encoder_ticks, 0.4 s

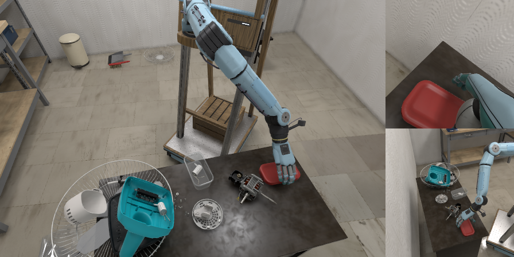R joints -36 79 43 84 54 -38 -73, 542 588 49, -4 4 -100, 71 71 0, 96, tips 15 -21 118, 21 115 119, 4 117 119, -13 114 117, -28 108 100. Torso joints 748. Camera 1162 530 854, -56 -36 -74, -53 85 -1
1638,2950,2534,3008,2668,1616,1218,96,15,-21,118,21,115,119,4,117,119,-13,114,117,-28,108,100,748

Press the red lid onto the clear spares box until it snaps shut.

1633,2990,2532,2982,2634,1615,1231,96,15,-22,117,21,110,121,4,113,122,-13,112,118,-28,109,99,748
